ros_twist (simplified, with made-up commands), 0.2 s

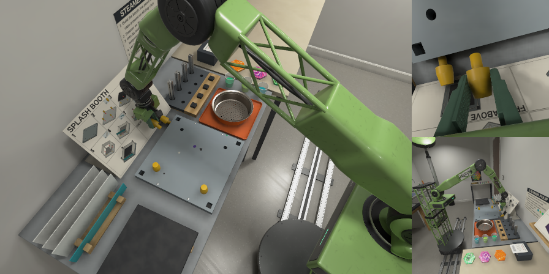R 928 105 70, -12 -3 -99, -24 97 0, 29. Base. Camera 372 441 938, 33 -42 -84, -77 -64 2

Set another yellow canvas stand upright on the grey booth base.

twist: {linear: {x: 0.000, y: 0.001, z: 0.010}, angular: {x: 0.00, y: 0.00, z: 0.00}}
gripper: {position: 0.000}
cmd_vel: {linear: {x: 0.000, y: 0.000}, angular: {z: 0.00}}
